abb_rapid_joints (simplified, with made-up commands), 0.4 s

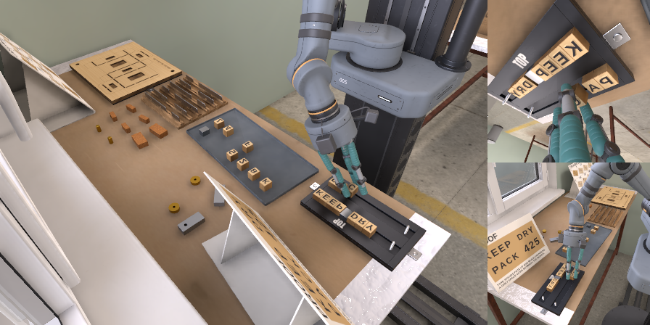R joints 65 -98 40 112 49 38 -27, 385 191 851, -13 47 -87, -7 -88 -47, 31. Torso joints 720. Base. Camera 948 442 1474, -48 -55 -69, -74 68 -3
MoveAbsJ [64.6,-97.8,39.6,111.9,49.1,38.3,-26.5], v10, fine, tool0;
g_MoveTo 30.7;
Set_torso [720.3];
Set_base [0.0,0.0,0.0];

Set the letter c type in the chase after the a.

MoveAbsJ [64.1,-97.8,39.8,112.1,48.5,37.2,-25.8], v20, fine, tool0;
g_MoveTo 25.8;
Set_base [0.0,0.2,0.0];
